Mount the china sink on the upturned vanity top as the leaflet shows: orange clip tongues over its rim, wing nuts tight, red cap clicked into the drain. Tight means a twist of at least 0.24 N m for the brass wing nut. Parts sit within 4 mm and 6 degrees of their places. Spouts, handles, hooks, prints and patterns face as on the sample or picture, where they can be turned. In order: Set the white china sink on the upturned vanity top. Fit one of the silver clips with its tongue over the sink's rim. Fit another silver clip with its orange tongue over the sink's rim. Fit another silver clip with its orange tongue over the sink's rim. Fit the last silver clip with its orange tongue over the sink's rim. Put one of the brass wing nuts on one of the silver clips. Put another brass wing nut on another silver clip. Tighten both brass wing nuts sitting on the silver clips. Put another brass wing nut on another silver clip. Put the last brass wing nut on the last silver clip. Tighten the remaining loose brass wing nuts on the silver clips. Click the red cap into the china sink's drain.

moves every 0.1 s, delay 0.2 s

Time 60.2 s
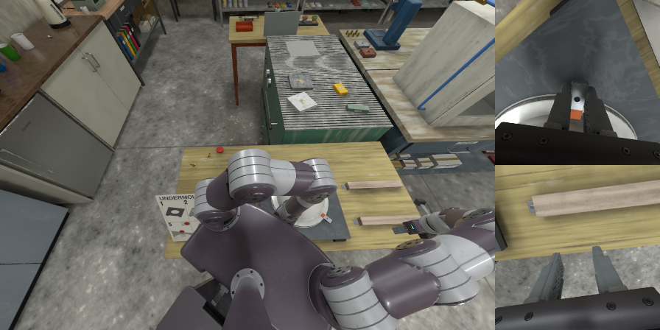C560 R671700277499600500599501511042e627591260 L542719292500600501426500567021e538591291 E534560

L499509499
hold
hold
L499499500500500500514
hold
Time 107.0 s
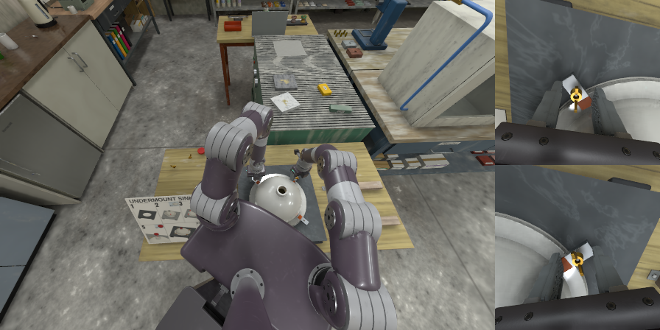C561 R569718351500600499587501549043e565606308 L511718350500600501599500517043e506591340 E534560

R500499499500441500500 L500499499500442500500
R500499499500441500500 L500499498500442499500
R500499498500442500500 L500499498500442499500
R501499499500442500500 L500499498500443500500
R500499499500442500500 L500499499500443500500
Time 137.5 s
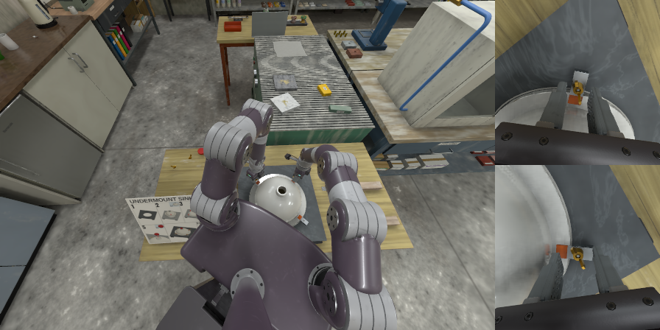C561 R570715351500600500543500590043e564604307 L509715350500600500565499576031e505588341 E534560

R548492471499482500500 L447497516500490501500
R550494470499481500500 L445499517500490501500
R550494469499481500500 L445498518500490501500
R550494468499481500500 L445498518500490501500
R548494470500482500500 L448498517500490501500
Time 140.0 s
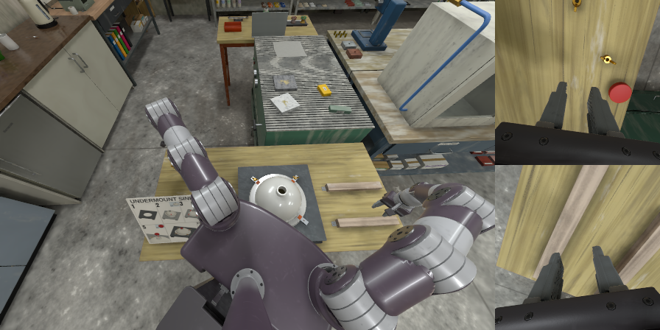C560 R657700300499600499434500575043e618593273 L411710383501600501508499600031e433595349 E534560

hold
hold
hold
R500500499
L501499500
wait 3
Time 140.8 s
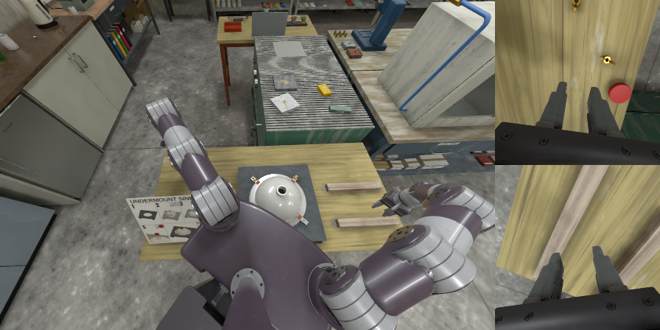C560 R657701300499600499434500575043e618593273 L411710383501600501508499600031e433595349 E534560

B499501500
B494508500
B484520500
B475532500
B468540501
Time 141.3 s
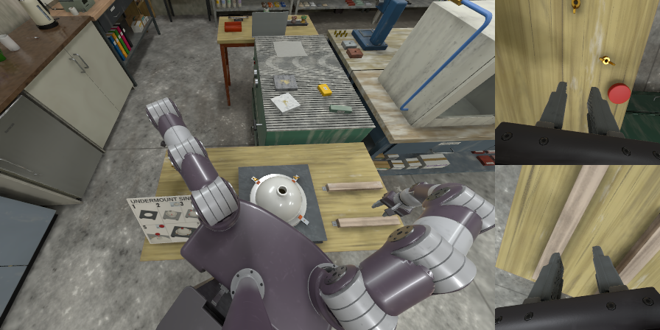C561 R656702300499600499434500575043e617593273 L410709383500600501508499600031e432595349 E534560

B467542501
B470538501
R503502500 L503498500 B477529500
B487516500
hold
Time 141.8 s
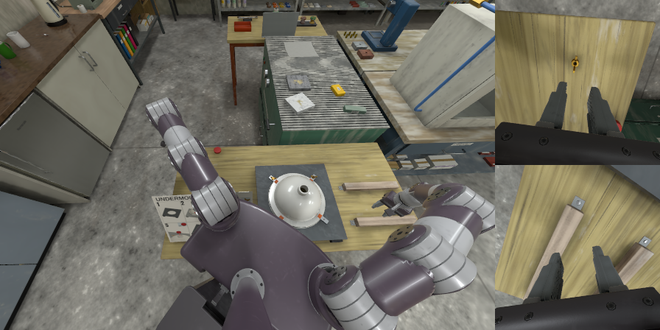C560 R659699300500600499434501575043e623593273 L413710383501600501508499600031e439595350 E534560

hold
hold
hold
hold
hold
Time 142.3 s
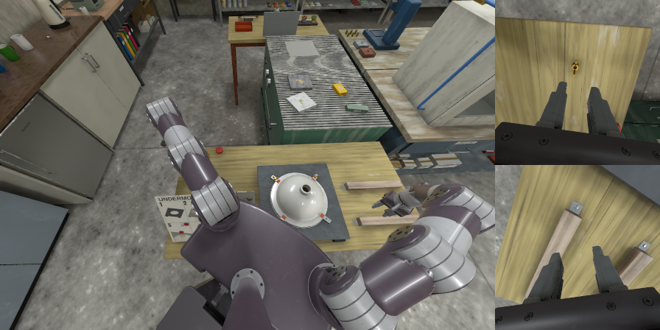C560 R656702300499600499434500575043e616594273 L411709383500600501508499600031e432594349 E534560

hold
hold
hold
hold
L499503498
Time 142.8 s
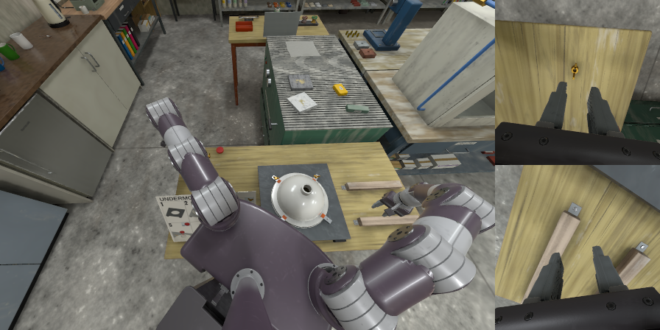C560 R657701300499600499434500575043e618593273 L411710383501600501508499600031e433595349 E534560

L499508498
L500515497
L501520496500499500500
L501523496
L501525496500499501500
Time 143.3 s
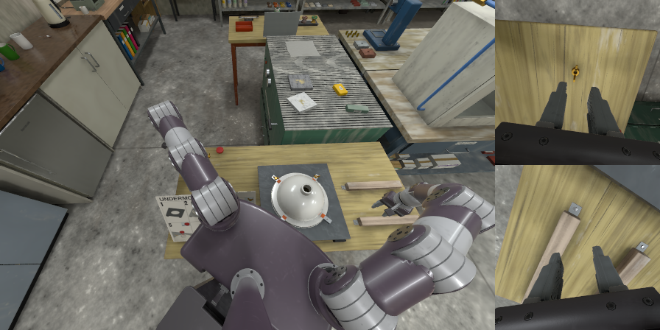C560 R657701300499600499434500575043e618593273 L411714383501600500508499600031e433598350 E534560

L500525497
L500525498
L500524499
L500523499
L500518499
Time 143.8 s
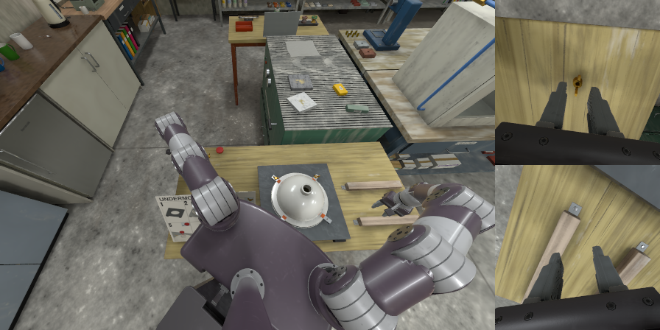C560 R657701300499600499434500575043e618593273 L411728382500600500506500600031e432610350 E534560

L500513498
L500506499
L501501499500500500500
hold
hold
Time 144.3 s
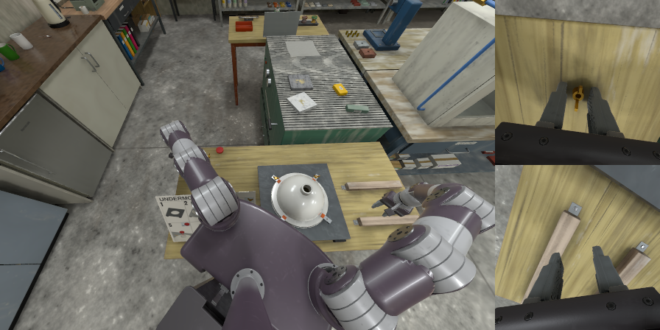C560 R657701300499600499434500575043e618593273 L411735382500600500506500600031e433619349 E534560

L500499499500500500469
hold
hold
hold
hold
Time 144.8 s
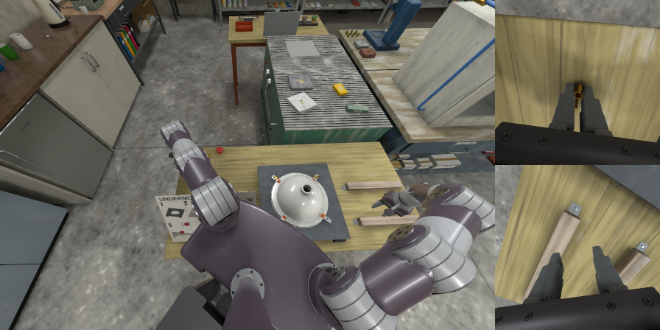C560 R657701300499600499434500575043e618593273 L411735382500600500506500600014e433620350 E534560

hold
L500492498
L500483498
L500471499
L500463499
L501457499
L504456496
L516458491500497499500
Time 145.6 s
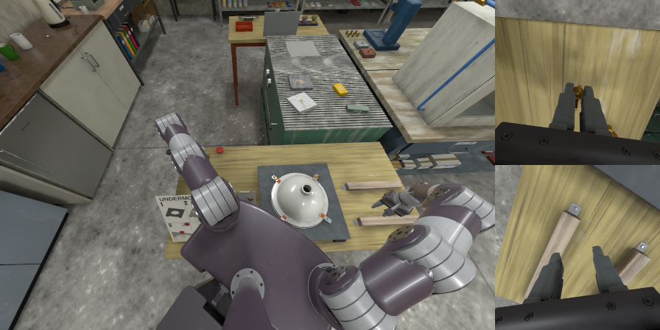C561 R657701300499600499434500575043e618593273 L411727382500600500506500600013e433609350 E534560

L529461485500495499500
L538462482499494500500
L542464480499494500500
L544467478499494499500
L546472476499494499500
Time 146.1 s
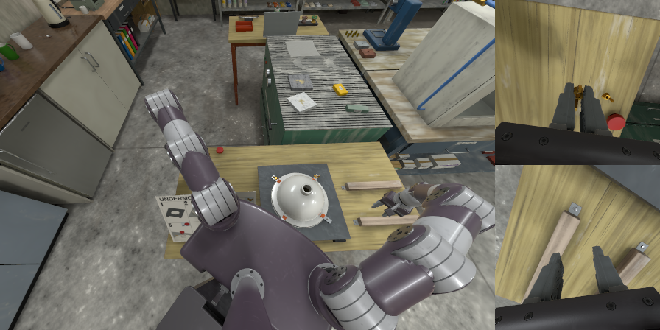C560 R657701300499600499434500575043e618593273 L421705377499600501501499600013e438585349 E534560

L548476475499493499500
L549479475500493499500
L549480475500493499500
L549480475499494499500
L549482474499494499500
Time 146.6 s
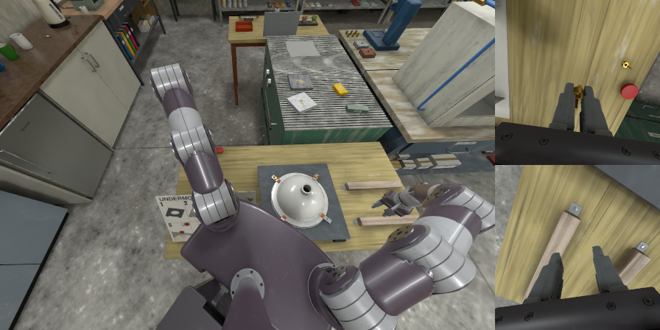C560 R657701300499600499434500575043e618593273 L445691366499600501489499599013e452566347 E534560

L550484473499494499500
L550487472500493499500
L549489472500493500500
L546491474499494500500
L544491477499495499500
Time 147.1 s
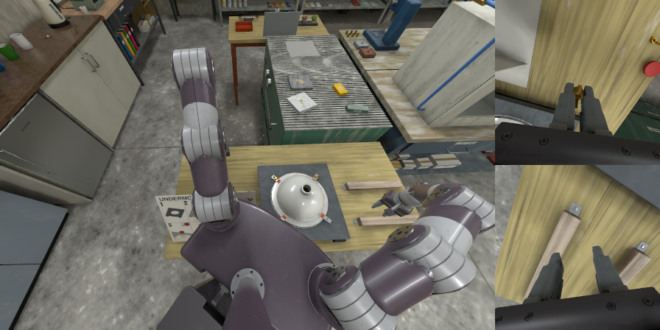C560 R657701300499600499434500575043e618593273 L470683353500600501478499597013e471556343 E534560

L544492476499494499500
L547491474500494499500
L549492473500494499500
L551494473499494498500
L551497473499493498500
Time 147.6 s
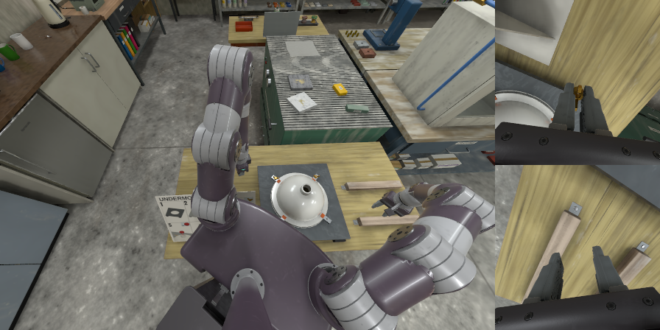C560 R657701300499600499434500575043e617593273 L491680341499600500468499595013e493552335 E534560

L550500473499493499500
L550502473500494499500
L551502474500494499500
L547500477500494499500
L539499481499495499500
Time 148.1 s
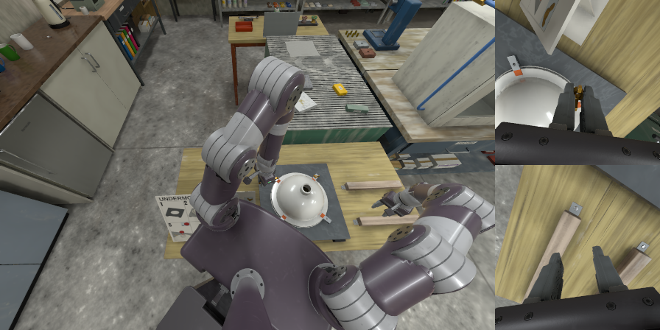C560 R657701300499600499434500575043e617593273 L519679326499600501456499590013e515552321 E534560

L532499485499496499500
L531500485500496500500
L538503482500496500500
L547507479500495500500
L552511479500494500500
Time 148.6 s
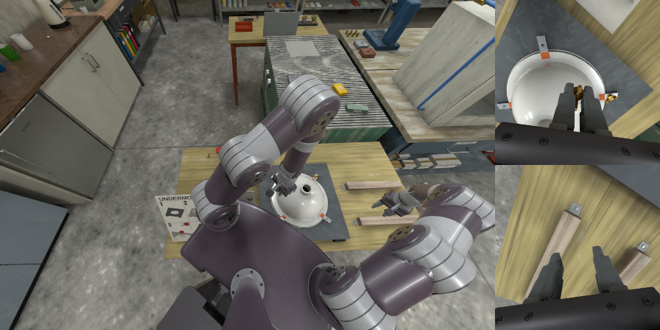C560 R657701300499600499434500575043e617593273 L537680316500600500449500586013e528554310 E534560

L552515479500493499500
L552516479500493499500
L551516480500493499500
L550518481500494499500
L550520483500494499500
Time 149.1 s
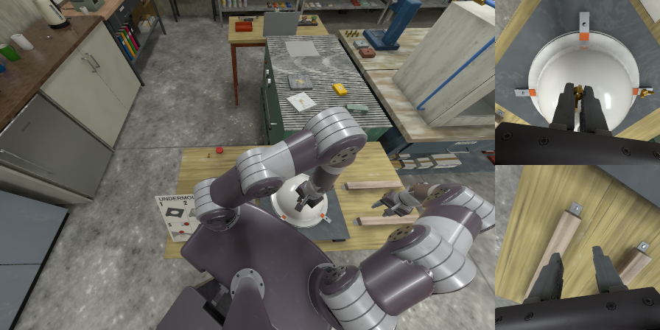C560 R657701300499600499434500575043e617593273 L564687305499600500440499580013e540563299 E534560

L548525485500493499500
L547529489499493498500
L545533491499494498500
L542533493500494498500
L529532495
